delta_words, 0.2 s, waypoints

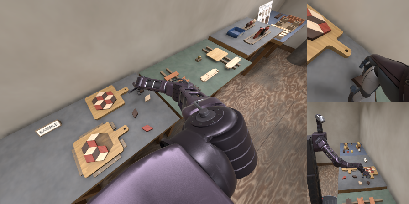R -126 657 517, -1 100 -1, -44 0 90, 34, tips 12 7 93, 13 72 94, 5 37 62, -8 34 55, -18 32 50. Base. Head -40 57. Camera 705, 0 84 54, 100 0 0

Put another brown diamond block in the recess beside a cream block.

R right 21 down 6 away 30 cw 4 open 1t500500500i500500500m500500500r500500500l500500499 E500500
